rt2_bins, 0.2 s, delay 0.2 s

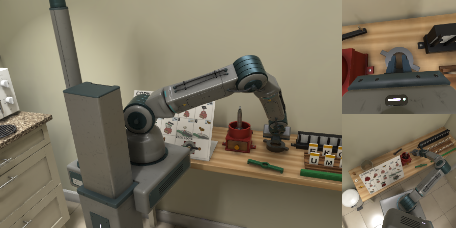R 592 -356 41, 62 11 -78, 17 -99 0, 16. Base. Camera -681 -590 727, 78 49 -39, 51 -86 -6

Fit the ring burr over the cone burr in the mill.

0 128 128 127 129 129 128 174 128 128 128
